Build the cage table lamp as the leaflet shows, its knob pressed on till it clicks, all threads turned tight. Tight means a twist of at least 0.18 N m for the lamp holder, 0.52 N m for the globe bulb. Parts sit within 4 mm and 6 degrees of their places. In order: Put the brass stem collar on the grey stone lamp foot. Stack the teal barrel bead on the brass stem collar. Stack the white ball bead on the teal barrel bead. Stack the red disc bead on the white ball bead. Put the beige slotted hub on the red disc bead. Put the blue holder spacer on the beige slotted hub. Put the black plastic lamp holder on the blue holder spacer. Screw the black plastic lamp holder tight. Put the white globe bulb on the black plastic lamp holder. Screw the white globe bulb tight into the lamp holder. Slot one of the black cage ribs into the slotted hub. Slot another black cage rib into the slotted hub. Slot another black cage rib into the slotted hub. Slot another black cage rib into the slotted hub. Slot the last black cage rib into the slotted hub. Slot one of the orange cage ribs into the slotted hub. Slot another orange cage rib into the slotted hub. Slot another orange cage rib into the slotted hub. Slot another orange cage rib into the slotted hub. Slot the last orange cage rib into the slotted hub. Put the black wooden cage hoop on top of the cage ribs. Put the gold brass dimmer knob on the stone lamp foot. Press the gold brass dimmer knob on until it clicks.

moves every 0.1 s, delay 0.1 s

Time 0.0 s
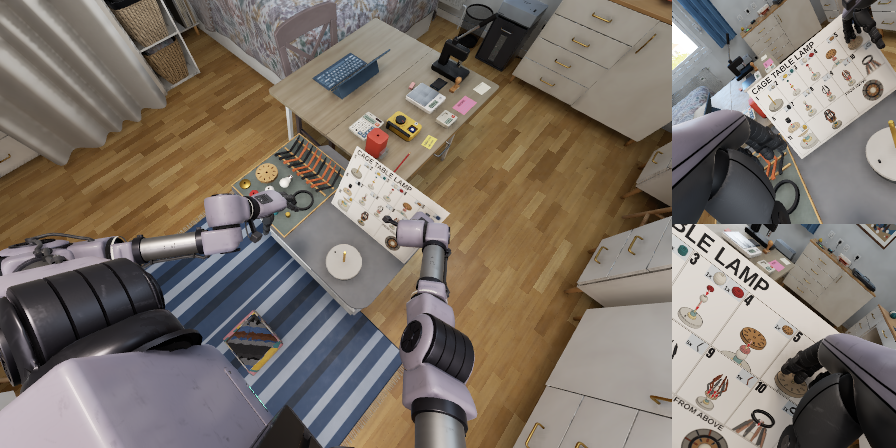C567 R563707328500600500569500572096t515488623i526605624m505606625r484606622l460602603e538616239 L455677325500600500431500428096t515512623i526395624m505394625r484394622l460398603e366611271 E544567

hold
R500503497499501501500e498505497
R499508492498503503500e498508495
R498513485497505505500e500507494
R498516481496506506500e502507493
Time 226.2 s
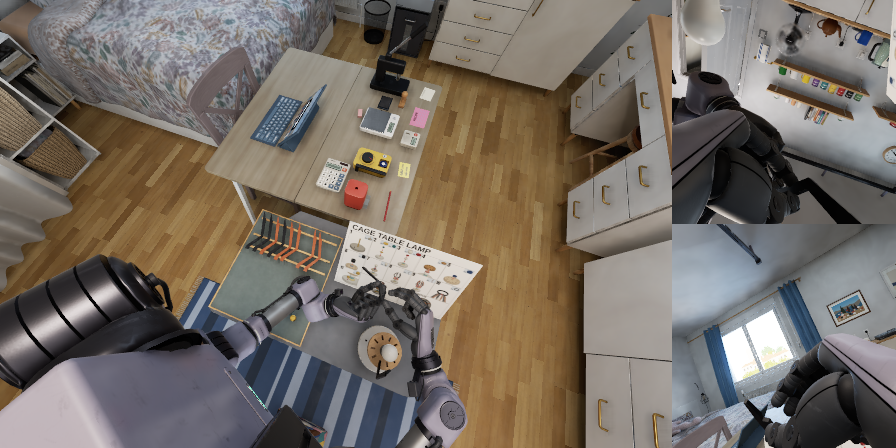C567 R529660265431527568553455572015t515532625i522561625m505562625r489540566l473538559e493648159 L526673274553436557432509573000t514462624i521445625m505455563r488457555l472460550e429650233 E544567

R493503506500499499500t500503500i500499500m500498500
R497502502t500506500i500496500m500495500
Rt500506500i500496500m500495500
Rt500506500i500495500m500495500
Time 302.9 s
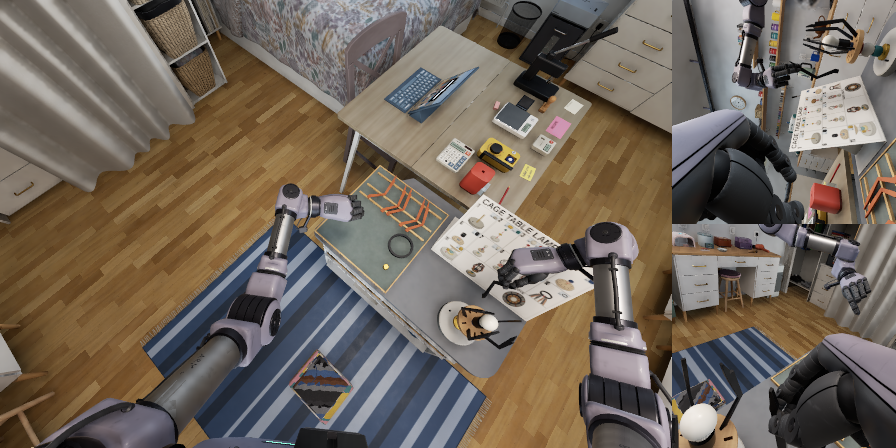C568 R619675276489592463404499526000t514540624i521554625m505553625r488543556l472540551e617623218 L518685337564561546424545547008t515470624i522437625m505457574r489460566l473462559e458640253 E505569

R498501493501500500500
R496501486502499501500
R496502480502499502500
R495502478502500502500
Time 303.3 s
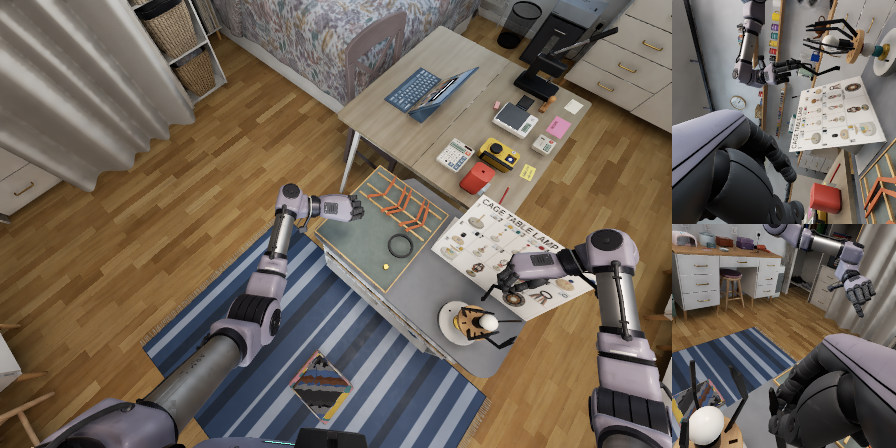C568 R618675272489593465403498525000t514540624i521554625m505553626r488543556l472540551e619621213 L518685337564561546424545547008t515470624i522437625m505457574r489460566l473462559e458640253 E505569

R494503478502500502500
R495504481
R497506488501500501500
R499507495
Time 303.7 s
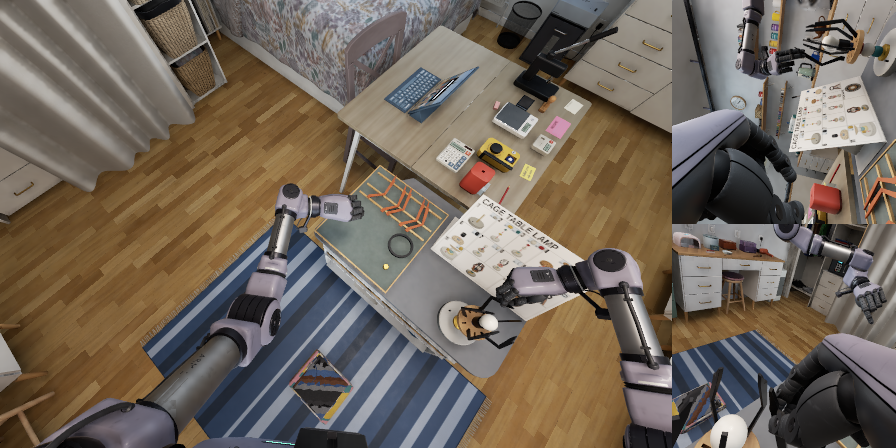C568 R616677263487593467403496525000t514540624i521554625m505553626r488543556l472540551e624616202 L518685337564561546424545547008t515470624i522437625m505457574r489460566l473462559e458640253 E505569

R500505499
hold
hold
hold
R499501501
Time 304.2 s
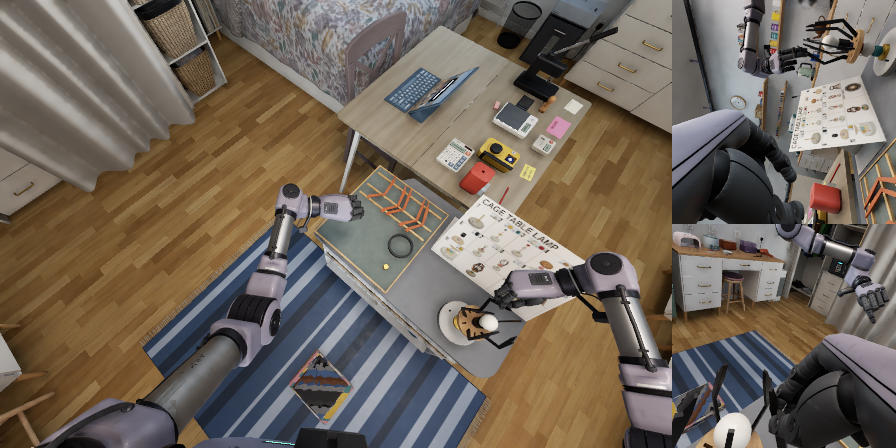C568 R616679263487594467403495525000t514540624i521554625m505553626r488543556l472540551e624616201 L518685337564561546424545547008t515470624i522437625m505457574r489460566l473462559e458640253 E505569

R499502502
R499503502
R500504501
R500504500
